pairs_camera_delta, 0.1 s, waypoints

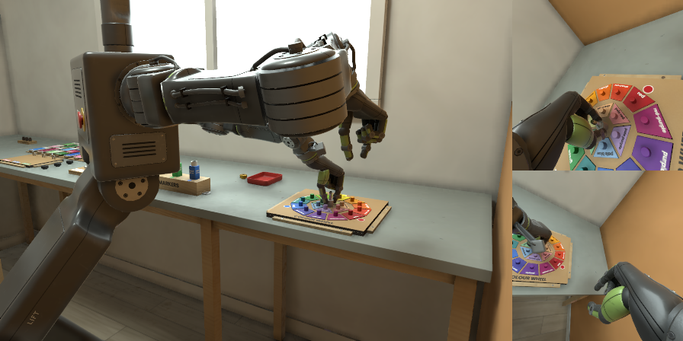R 212 -37 802, 1 97 24, 87 -13 49, 13, tips 15 27 124, 15 67 125, 7 44 74, -10 40 66, -22 39 60. L 213 83 1097, 2 97 24, -93 11 -35, 4, tips 15 -33 125, 15 -60 126, 7 -45 63, -10 -43 56, -22 -42 51. Base. Camera 372, 0 -97 -23

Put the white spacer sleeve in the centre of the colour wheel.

R: position x=+0 y=+0 z=+0 rotation rx=+0.0 ry=-0.3 rz=-0.2 grip=-1 thumb thumb_x=+0 thumb_y=+0 thumb_z=+0 index index_x=+0 index_y=-1 index_z=+0 middle middle_x=+0 middle_y=+0 middle_z=+0 ring ring_x=+0 ring_y=+0 ring_z=+0 little little_x=+0 little_y=+0 little_z=+0 | L: position x=-1 y=+1 z=+0 rotation rx=+0.1 ry=+0.5 rz=+0.6 grip=-4 thumb thumb_x=+1 thumb_y=-6 thumb_z=-2 index index_x=+1 index_y=+8 index_z=-2 middle middle_x=+0 middle_y=+0 middle_z=+0 ring ring_x=+0 ring_y=+0 ring_z=+0 little little_x=+0 little_y=+0 little_z=+0 | base forward=+0 left=+0 turn_left=+0.0
